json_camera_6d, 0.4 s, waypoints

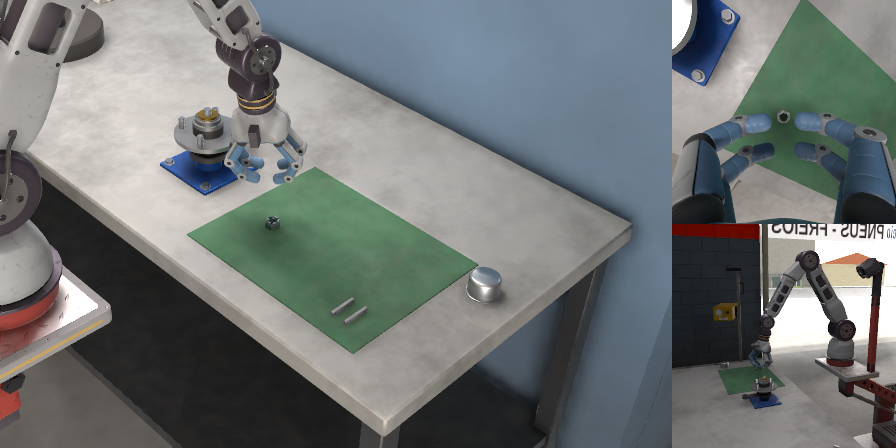R -112 -82 1665, 8 71 69, 99 5 -16, 22, tips 18 -19 130, 18 19 131, -18 19 131, -18 -19 131. Base. Camera 1049, 5 -79 -61
{"arm": {"position": [-0.112, -0.082, 1.665], "rotation": [0.152, -0.697, 0.700, 0.985, 0.050, -0.164], "gripper": 0.022, "thumb": [0.018, -0.019, 0.130], "index": [0.018, 0.019, 0.131], "middle": [-0.018, 0.019, 0.131], "ring": [-0.018, -0.019, 0.131]}, "base": [0.000, 0.000, 0.000]}

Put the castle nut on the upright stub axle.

{"arm": {"position": [-0.108, -0.023, 1.697], "rotation": [0.136, -0.594, 0.793, 0.989, 0.129, -0.073], "gripper": 0.022, "thumb": [0.018, -0.020, 0.130], "index": [0.018, 0.018, 0.131], "middle": [-0.018, 0.019, 0.131], "ring": [-0.018, -0.019, 0.131]}, "base": [0.000, 0.000, 0.000]}
